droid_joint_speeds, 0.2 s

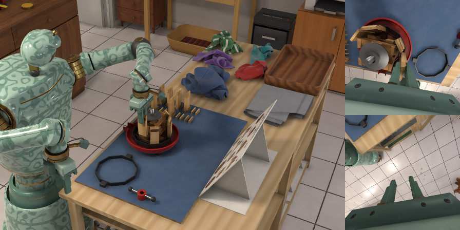R joints 144 52 -113 81 -115 130 -93, 536 -370 293, 0 1 -100, 95 -30 0, 34. L joints 121 43 -94 108 -115 116 27, 488 187 181, 0 2 -100, 0 -100 -2, 13. Torso joints 218. Base. Camera 1311 -1154 1297, -37 73 -57, 89 46 1

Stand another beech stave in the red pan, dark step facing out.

[0.00, 0.00, 0.00, 0.00, 0.00, 0.00, 0.00, 0.69, -0.20, 0.03, -0.04, 0.09, -0.10, -0.19, 0.14, 1.00, 0.000, 0.000, 0.000, 0.00]
